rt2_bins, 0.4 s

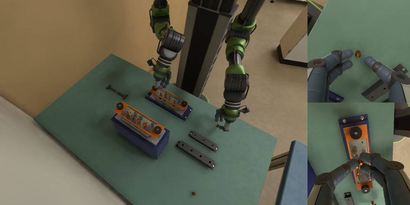R 404 5 132, -6 0 -100, -99 8 6, 2, tips 0 -10 145, 12 10 146, -12 9 147. L 379 332 41, 0 0 -100, 82 57 0, 21, tips 0 20 146, 12 -19 146, -12 -18 147. Base. Camera 825 255 763, -43 -31 -85, -56 83 -2

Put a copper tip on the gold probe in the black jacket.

0 136 127 121 129 125 128 255 128 128 128 128 128 128 128 128 128 130 128 121 128 126 128 212 128 128 128 128 128 128 128 128 128 128 128 128
